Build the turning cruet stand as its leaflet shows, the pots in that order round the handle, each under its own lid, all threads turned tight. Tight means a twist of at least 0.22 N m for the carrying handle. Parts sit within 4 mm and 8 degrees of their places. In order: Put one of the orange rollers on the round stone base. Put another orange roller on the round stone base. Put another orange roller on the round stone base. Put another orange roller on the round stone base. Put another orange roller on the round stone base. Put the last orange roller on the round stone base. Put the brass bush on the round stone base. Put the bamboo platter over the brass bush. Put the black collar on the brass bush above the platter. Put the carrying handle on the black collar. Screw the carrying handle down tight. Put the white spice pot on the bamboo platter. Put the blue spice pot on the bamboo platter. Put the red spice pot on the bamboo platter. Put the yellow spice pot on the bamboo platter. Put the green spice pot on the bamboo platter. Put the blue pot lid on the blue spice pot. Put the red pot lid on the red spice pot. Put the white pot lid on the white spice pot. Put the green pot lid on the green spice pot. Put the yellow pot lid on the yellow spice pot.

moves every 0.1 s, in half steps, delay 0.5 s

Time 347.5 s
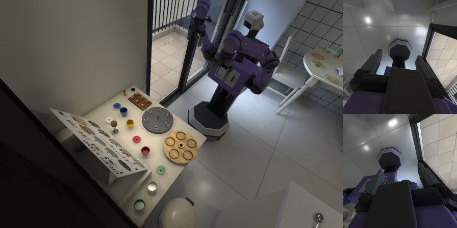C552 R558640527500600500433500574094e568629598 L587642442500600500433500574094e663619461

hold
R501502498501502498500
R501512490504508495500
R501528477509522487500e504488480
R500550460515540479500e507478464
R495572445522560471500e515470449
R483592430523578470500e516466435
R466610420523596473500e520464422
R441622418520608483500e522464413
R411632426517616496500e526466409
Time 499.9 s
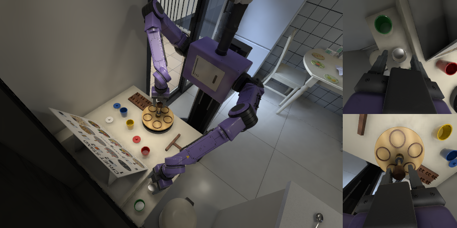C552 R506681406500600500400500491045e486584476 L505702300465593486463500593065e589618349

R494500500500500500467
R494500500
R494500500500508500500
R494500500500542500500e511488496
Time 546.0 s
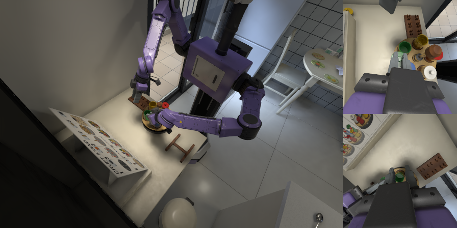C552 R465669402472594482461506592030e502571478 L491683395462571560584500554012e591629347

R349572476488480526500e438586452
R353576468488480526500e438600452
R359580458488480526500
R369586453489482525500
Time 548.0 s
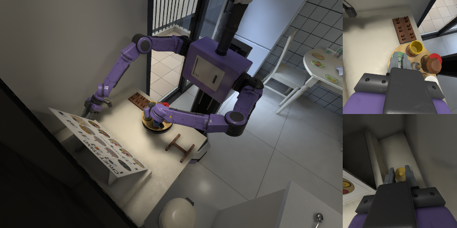C552 R397708388447571453434500575030e474619461 L489687402469571563589500545012e587631349

L502512501500500503500
R502506501500500500470 L502510501500500503511
L500506500
L500504500500500500500
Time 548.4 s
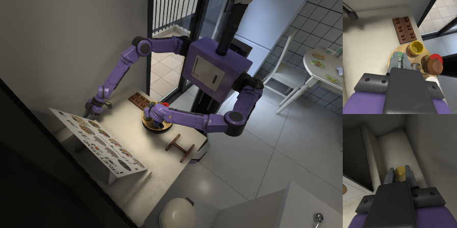C552 R397713388447571453434500575030e474623460 L489689403469571563589499545012e586632350

R500500500
R500498500 L500498500
R503484505500498500500 L500480500
R514466512500494500500 L501460498
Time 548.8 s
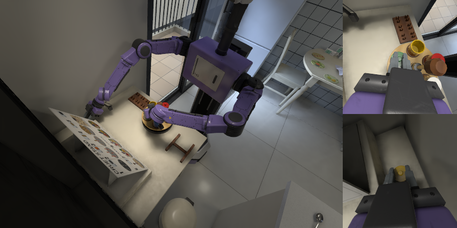C552 R397715388447571453433500575015e474624459 L489690403468571563589500545023e586633349

R539444531500480500500 L505434485
R569430554500468500500e521376528 L508416470
R600426573500458500500e527360545 L511400451
R624428580500450500500e528364566 L512390437
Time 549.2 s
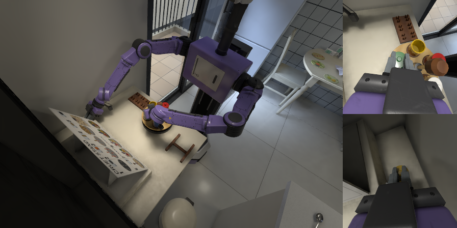C552 R397715388447571453433500575012e474624459 L489690403468571563589500545023e586633350

R643436576500446497500e524380589 L513388430
R655440565500442497500 L513396430
R664446552500438497500 L513424442
R670448541500436497500 L510454458
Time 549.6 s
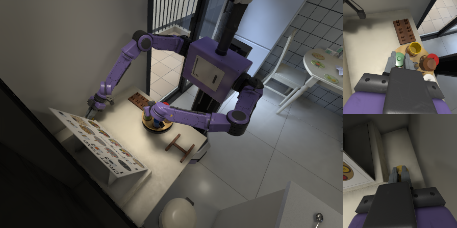C552 R404705394453570446424499565012e477608462 L489679399468571563589500545023e589627348

R675452532500436497500 L505480476
R678456526500436497500
R678460524500436497500
R679464522500436500500e549450535
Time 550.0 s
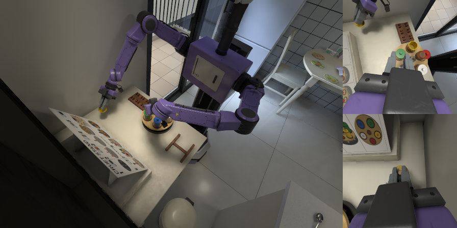C552 R426695406471571436409499541012e481590475 L492663389468571563589500545023e593621347

R680468523500436500500e549454529
R681472526500434500500e547460525
R677484531501434498500e540468518
R667496533501438498500
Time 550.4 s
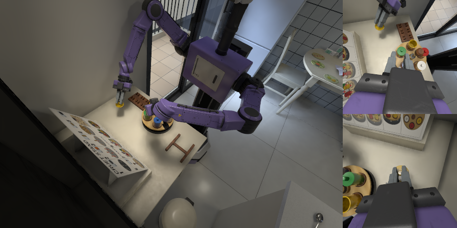C552 R452688411493571430400500509012e487580485 L492661386468571563589500545023e594620346

R628514529500452497500
R585528521500468497500
R545526512 L500500500
R522518505500492500500
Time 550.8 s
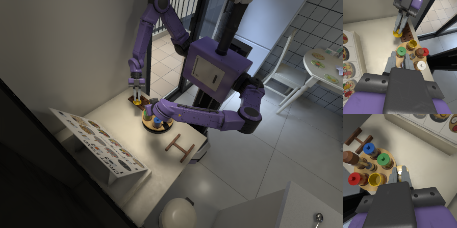C552 R479684415516571431403499476012e494573490 L492661386468571563589500545023e594620346

hold
hold
hold
hold
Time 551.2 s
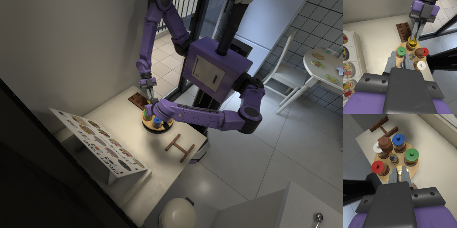C552 R495686419531571436410500456012e494574491 L492661386468571563589500545023e594620346

R500502497
R502504494
R502506494
R501508496
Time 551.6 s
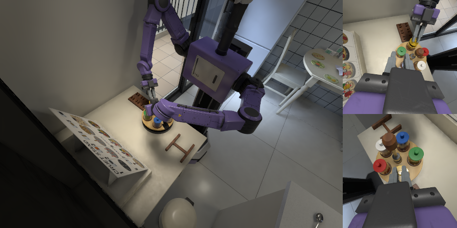C552 R496687420532571437411500455012e493574491 L492661386468571563589500545023e594620346

R501512498
R500514500
R500514500
R500512500500500500512
hold
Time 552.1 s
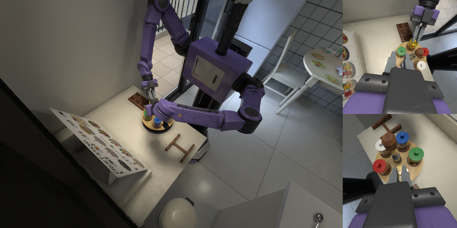C552 R497688419532571437411500455012e492575490 L492661386468571563589500545023e594620346

hold
hold
R500496500
R500480500
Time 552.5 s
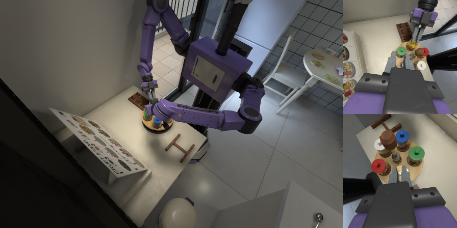C552 R497690419532571437411500455012e490577490 L492661386468571563589500545023e594620346

R499460504
R491446529
R480438557e568454535
R465442589e572454536
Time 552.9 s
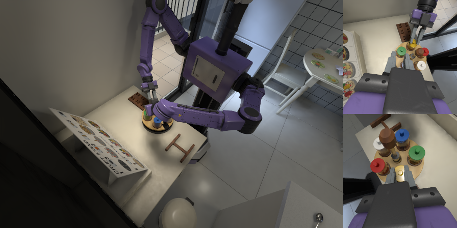C552 R497691419532571437411500455024e490577490 L492661386468571563589500545023e594620346

R460452608e571460516
R462470599e555472492
R472488576e534486476
R482498545e514496478
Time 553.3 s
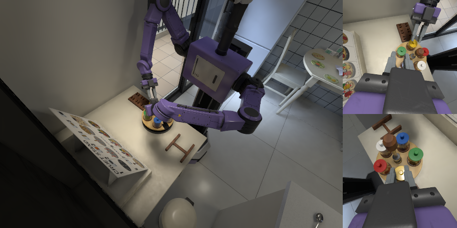C552 R495684422532571437411500455024e497571492 L492661386468571563589500545023e594620346

hold
hold
hold
hold
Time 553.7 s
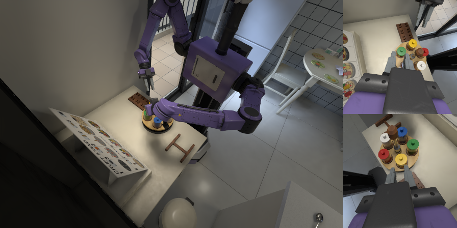C552 R489678437532571437411500455024e506566494 L492661386468571563589500545023e594620346

hold
hold
hold
hold
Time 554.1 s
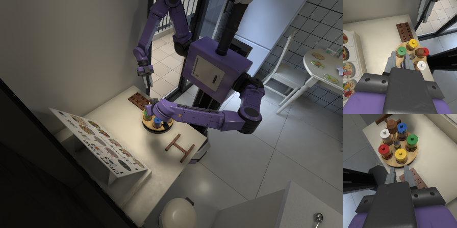C552 R488678440532571437411500455024e507566492 L492661386468571563589500545023e594620346

hold
hold
hold
hold
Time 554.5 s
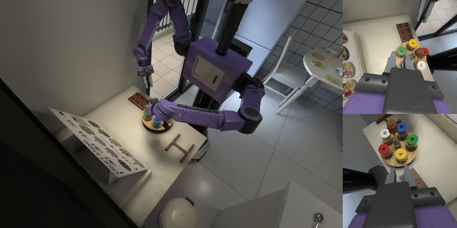C552 R488678440532571437411500455024e507566492 L492661386468571563589500545023e594620346

hold
hold
hold
hold
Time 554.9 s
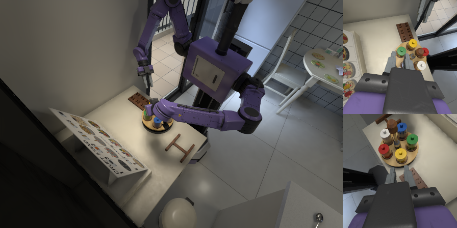C552 R488678440532571437411500455024e507566492 L492661386468571563589500545023e594620346

done
